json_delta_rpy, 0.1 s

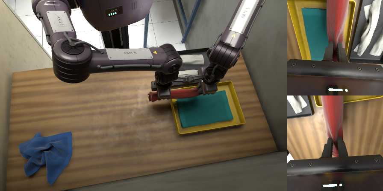R 426 55 186, 0 0 -100, 96 -26 0, 12. L 474 236 186, 1 0 -100, -96 26 -1, 10. Base. Camera 664 -151 1012, -29 15 -94, 38 92 3

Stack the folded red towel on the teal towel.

{"right": {"grip": 0.08}, "left": {"position": {"x": -0.1, "y": 0.4, "z": -0.1}, "grip": 0.07}, "base": {"forward": 5.7, "left": 23.2, "turn_left": 0.6}}
